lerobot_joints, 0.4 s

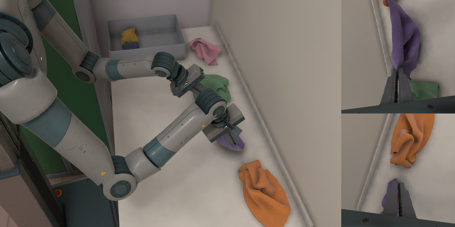R joints 21 13 -10 102 15 -94 -85, 662 -253 135, 42 5 -91, -90 -13 -42, 5. L joints 20 -2 -37 97 -9 -73 -63, 672 -35 139, 69 -15 -71, -69 15 -71, 4. Torso joints 937. Base. Camera 258 -855 1029, 20 65 -73, 95 -30 -1
{"right_j1.pos": 20.7, "right_j2.pos": 13.1, "right_j3.pos": -9.9, "right_j4.pos": 101.9, "right_j5.pos": 15.1, "right_j6.pos": -94.5, "right_j7.pos": -84.9, "right_grip.pos": 4, "left_j1.pos": 19.9, "left_j2.pos": -1.6, "left_j3.pos": -37.1, "left_j4.pos": 96.7, "left_j5.pos": -9.2, "left_j6.pos": -72.7, "left_j7.pos": -62.9, "left_grip.pos": 3, "t1.pos": 937.4, "forward.pos": 0.0, "left.pos": 0.0, "turn_left.pos": 0.0}

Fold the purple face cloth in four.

{"right_j1.pos": 19.3, "right_j2.pos": 12.9, "right_j3.pos": -9.3, "right_j4.pos": 106.2, "right_j5.pos": 13.6, "right_j6.pos": -94.2, "right_j7.pos": -82.8, "right_grip.pos": 5, "left_j1.pos": 19.1, "left_j2.pos": -1.9, "left_j3.pos": -37.2, "left_j4.pos": 99.8, "left_j5.pos": -11.4, "left_j6.pos": -74.5, "left_j7.pos": -61.8, "left_grip.pos": 1, "t1.pos": 937.4, "forward.pos": 0.0, "left.pos": -0.1, "turn_left.pos": 0.0}
